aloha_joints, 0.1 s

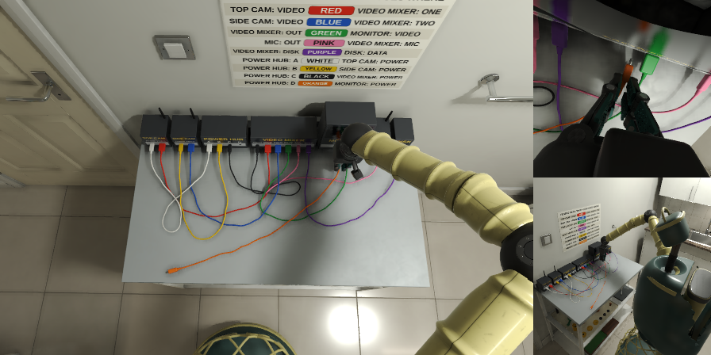R joints 127 40 25 98 -67 -47 38, 789 -370 47, 11 -1 -99, -5 -100 1, 11. Torso joints 612. Base. Camera 371 -115 1119, 33 -1 -94, -4 -100 0
[2.221, 0.696, 0.436, 1.714, -1.161, -0.816, 0.663, 0.10, 0.612, 0.000, 0.000, 0.000]

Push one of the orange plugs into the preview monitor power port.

[2.211, 0.684, 0.443, 1.701, -1.152, -0.817, 0.662, 0.00, 0.612, 0.000, 0.000, 0.000]
